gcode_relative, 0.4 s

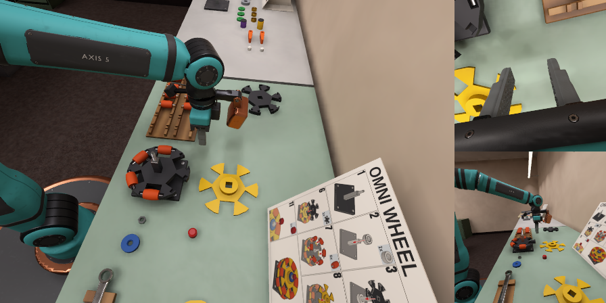R 539 180 77, 0 -1 -100, 6 100 -1, 41. Camera 590 -260 581, 3 60 -80, 100 2 5

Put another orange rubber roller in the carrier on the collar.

G91 G1 X-28.6 Y91.8 Z-7.1 A0.2 B0.0 C-0.5 S41.4
